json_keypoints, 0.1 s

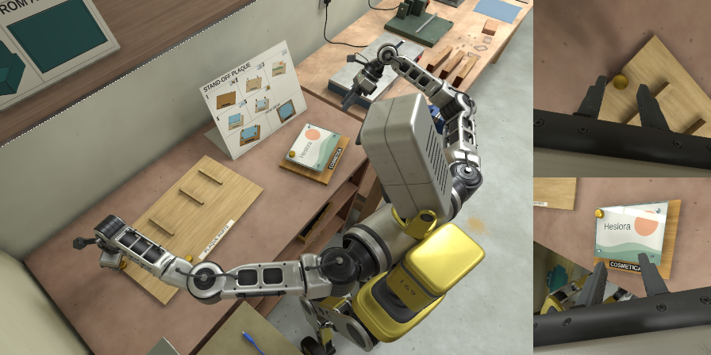R 501 -229 209, 10 58 -81, 68 -64 -37, 43. L 490 657 61, 17 20 -97, 78 -62 0, 42. Base. Camera -90 514 1030, 48 -33 -81, -57 -82 0
{"right": {"points": [488.4, -298.3, 306.0, 479.6, -209.0, 220.3, 522.1, -249.3, 197.1]}, "left": {"points": [470.0, 632.8, 177.3, 514.2, 637.5, 61.6, 465.5, 676.2, 61.3]}, "base": [0.0, 0.0, 0.000]}

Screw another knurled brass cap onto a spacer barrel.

{"right": {"points": [488.7, -297.8, 305.9, 479.9, -208.6, 220.1, 522.3, -249.0, 196.9]}, "left": {"points": [470.9, 632.2, 169.3, 510.8, 640.2, 53.3, 469.1, 673.4, 53.5]}, "base": [0.0, -0.1, 0.000]}
